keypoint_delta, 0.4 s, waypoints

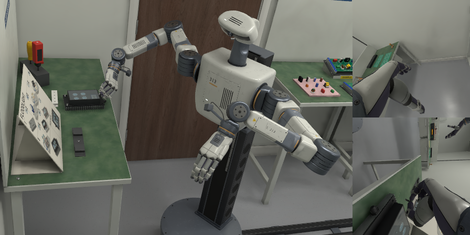R -216 1059 1790, -60 73 -33, 49 0 -87, 0, tips 18 35 106, 19 54 107, 6 45 64, -10 43 57, -22 41 52. L 225 884 1109, 0 100 0, 64 0 77, 96, tips 15 12 123, 21 -106 124, 4 -106 125, -13 -107 122, -28 -104 102. Base. Camera 1130, 8 53 84, 99 -14 0

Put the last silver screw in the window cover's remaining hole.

R526551521445434509440434506t500503499i501497498m500500500r500499500l501500501 L500500500499501501499501501 B500500500
